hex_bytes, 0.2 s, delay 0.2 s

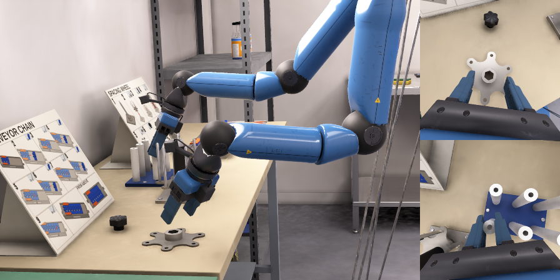R -191 414 1976, -46 88 -7, -15 0 99, 22. L -94 447 1455, -43 81 39, 67 0 74, 61. Base. Camera 517, -1 19 98, 100 5 0

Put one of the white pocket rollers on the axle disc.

8CD6F768685E803746E5E8008008008008008005B0800800800
